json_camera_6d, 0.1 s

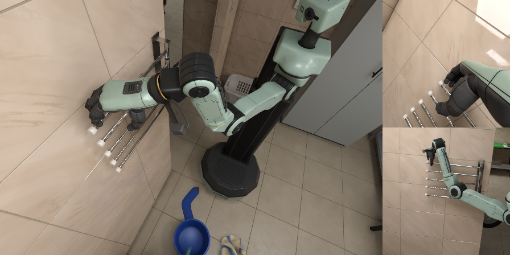R -199 -12 501, -43 44 79, -90 -22 -37, 59, tips 20 17 149, 27 95 150, 5 96 150, -16 96 145. Camera 1931, 7 -57 -82
{"arm": {"position": [-0.199, -0.012, 0.501], "rotation": [-0.011, 0.869, -0.495, -0.901, -0.223, -0.373], "gripper": 0.059, "thumb": [0.020, 0.017, 0.149], "index": [0.027, 0.095, 0.150], "middle": [0.005, 0.096, 0.150], "ring": [-0.016, 0.096, 0.145]}}

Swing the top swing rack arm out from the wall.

{"arm": {"position": [-0.212, -0.012, 0.511], "rotation": [-0.161, 0.843, -0.513, -0.867, -0.369, -0.335], "gripper": 0.060, "thumb": [0.020, 0.016, 0.149], "index": [0.027, 0.095, 0.150], "middle": [0.005, 0.096, 0.150], "ring": [-0.016, 0.096, 0.145]}}
